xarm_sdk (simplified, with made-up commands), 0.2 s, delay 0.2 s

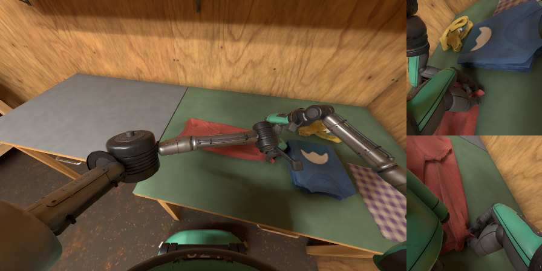R 544 -298 815, -1 0 -100, 83 56 0, 1, tips 15 30 124, 21 47 124, 5 47 124, -13 47 122, -28 48 109. L 415 -266 816, 1 -1 -100, -52 85 -1, 11, tips 15 -42 125, 21 -64 126, 4 -73 124, -13 -48 122, -28 -49 109. Base. Head 0 43. Camera 133 1 1293, 64 0 -77, 0 -100 0
right.set_servo_cartesian([543.7, -297.8, 815.4, -179.9, -0.4, 124.2])
right.set_gripper_position(13)
right.move_thumb(15.2, 30.5, 123.7)
right.move_index(20.6, 47.0, 124.5)
right.move_middle(4.7, 46.8, 123.9)
right.move_ring(-13.0, 46.7, 121.9)
right.move_little(-27.7, 48.5, 109.2)
left.set_servo_cartesian([415.2, -266.3, 815.6, -179.2, 0.2, -148.4])
left.set_gripper_position(100)
left.move_thumb(14.8, -41.8, 125.0)
left.move_index(21.1, -63.6, 126.0)
left.move_middle(3.9, -72.6, 124.0)
left.move_ring(-13.3, -48.0, 121.9)
left.move_little(-27.9, -48.9, 109.2)
base.move(0.0, 0.0, 0.0)
head.move(-0.1, 42.9)

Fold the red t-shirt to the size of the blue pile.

right.set_servo_cartesian([545.2, -298.3, 811.5, -180.0, -0.4, 124.2])
right.set_gripper_position(0)
right.move_thumb(18.2, 61.5, 111.7)
right.move_index(19.1, 30.8, 116.5)
right.move_middle(5.4, 38.8, 120.3)
right.move_ring(-13.0, 46.6, 121.9)
right.move_little(-27.6, 48.4, 109.2)
left.set_servo_cartesian([415.4, -265.1, 809.1, -180.0, 0.0, -148.4])
left.set_gripper_position(0)
left.move_thumb(17.9, -69.6, 111.7)
left.move_index(20.2, -46.7, 120.0)
left.move_middle(3.9, -66.6, 123.0)
left.move_ring(-12.3, -62.0, 121.9)
left.move_little(-27.9, -63.9, 109.2)
base.move(0.0, 0.2, 0.0)
head.move(-0.2, 43.0)
